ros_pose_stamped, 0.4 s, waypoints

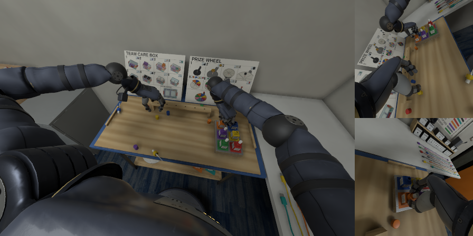R 579 -57 94, 0 0 -100, -34 -94 0, 18, tips 15 31 124, 24 63 125, 6 64 125, -10 43 56, -22 42 51. L 432 281 193, 0 0 -100, -58 82 0, 34, tips 14 -22 125, 24 -71 125, 6 -71 126, -10 -40 66, -21 -39 59. Base. Head 23 53. Camera 119 30 625, 56 24 -79, 39 -92 0
right_pose: {position: {x: 0.5790, y: -0.0574, z: 0.0944}, orientation: {x: 0.985, y: -0.170, z: -0.001, w: 0.002}}
right_gripper: {position: 0.0179}
right_thumb: {thumb_x: 0.0149, thumb_y: 0.0306, thumb_z: 0.1241}
right_index: {index_x: 0.0237, index_y: 0.0632, index_z: 0.1251}
right_middle: {middle_x: 0.0056, middle_y: 0.0639, middle_z: 0.1252}
right_ring: {ring_x: -0.0104, ring_y: 0.0429, ring_z: 0.0559}
right_little: {little_x: -0.0219, little_y: 0.0417, little_z: 0.0509}
left_pose: {position: {x: 0.4316, y: 0.2815, z: 0.1932}, orientation: {x: 0.303, y: -0.953, z: 0.001, w: 0.002}}
left_gripper: {position: 0.0338}
left_thumb: {thumb_x: 0.0145, thumb_y: -0.0224, thumb_z: 0.1247}
left_index: {index_x: 0.0238, index_y: -0.0714, index_z: 0.1254}
left_middle: {middle_x: 0.0063, middle_y: -0.0710, middle_z: 0.1255}
left_ring: {ring_x: -0.0097, ring_y: -0.0404, ring_z: 0.0658}
left_little: {little_x: -0.0211, little_y: -0.0390, little_z: 0.0595}
base: {forward: 0.0000, left: 0.0000, turn_left: 0.000}
head: {pan: 0.400, tilt: 0.918}

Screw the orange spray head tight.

right_pose: {position: {x: 0.5791, y: -0.0581, z: 0.0945}, orientation: {x: 0.986, y: -0.168, z: 0.000, w: 0.000}}
right_gripper: {position: 0.0267}
right_thumb: {thumb_x: 0.0146, thumb_y: 0.0262, thumb_z: 0.1234}
right_index: {index_x: 0.0235, index_y: 0.0671, index_z: 0.1251}
right_middle: {middle_x: 0.0056, middle_y: 0.0678, middle_z: 0.1248}
right_ring: {ring_x: -0.0102, ring_y: 0.0425, ring_z: 0.0559}
right_little: {little_x: -0.0212, little_y: 0.0406, little_z: 0.0521}
left_pose: {position: {x: 0.4316, y: 0.2804, z: 0.1929}, orientation: {x: 0.299, y: -0.954, z: 0.002, w: -0.005}}
left_gripper: {position: 0.0331}
left_thumb: {thumb_x: 0.0146, thumb_y: -0.0231, thumb_z: 0.1242}
left_middle: {middle_x: 0.0063, middle_y: -0.0706, middle_z: 0.1253}
left_ring: {ring_x: -0.0097, ring_y: -0.0405, ring_z: 0.0654}
left_little: {little_x: -0.0213, little_y: -0.0395, little_z: 0.0591}
